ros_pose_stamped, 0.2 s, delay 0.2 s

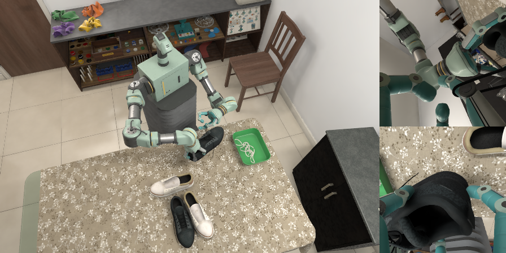R 511 -158 246, -1 20 -98, -85 -52 -10, 90, tips 0 -57 147, 45 22 146, -47 22 147. L 477 -85 398, 4 -100 -1, 15 1 -99, 9, tips 0 0 146, 16 -9 109, -16 -10 109. Base. Camera 994 -568 1564, -41 32 -85, 64 77 -1
right_pose: {position: {x: 0.5113, y: -0.1581, z: 0.2462}, orientation: {x: -0.869, y: 0.485, z: 0.053, w: 0.086}}
right_gripper: {position: 0.0904}
right_thumb: {thumb_x: 0.0000, thumb_y: -0.0574, thumb_z: 0.1466}
right_index: {index_x: 0.0455, index_y: 0.0221, index_z: 0.1461}
right_middle: {middle_x: -0.0468, middle_y: 0.0219, middle_z: 0.1467}
left_pose: {position: {x: 0.4765, y: -0.0845, z: 0.3982}, orientation: {x: 0.038, y: 0.709, z: -0.701, w: 0.066}}
left_gripper: {position: 0.0090}
left_thumb: {thumb_x: 0.0000, thumb_y: -0.0001, thumb_z: 0.1464}
left_index: {index_x: 0.0162, index_y: -0.0093, index_z: 0.1087}
left_middle: {middle_x: -0.0161, middle_y: -0.0096, middle_z: 0.1087}
base: {forward: 0.0000, left: 0.0000, turn_left: 0.000}

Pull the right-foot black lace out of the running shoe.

right_pose: {position: {x: 0.5112, y: -0.1579, z: 0.2470}, orientation: {x: -0.868, y: 0.485, z: 0.055, w: 0.088}}
right_gripper: {position: 0.0754}
right_thumb: {thumb_x: -0.0010, thumb_y: -0.0284, thumb_z: 0.1426}
right_index: {index_x: 0.0260, index_y: 0.0087, index_z: 0.1431}
right_middle: {middle_x: -0.0172, middle_y: -0.0029, middle_z: 0.1370}
left_pose: {position: {x: 0.4708, y: -0.0820, z: 0.4103}, orientation: {x: 0.041, y: 0.708, z: -0.702, w: 0.068}}
left_gripper: {position: 0.0096}
left_thumb: {thumb_x: 0.0000, thumb_y: -0.0005, thumb_z: 0.1461}
left_index: {index_x: 0.0157, index_y: -0.0091, index_z: 0.1090}
left_middle: {middle_x: -0.0161, middle_y: -0.0097, middle_z: 0.1087}
base: {forward: 0.0000, left: -0.0001, turn_left: 0.000}
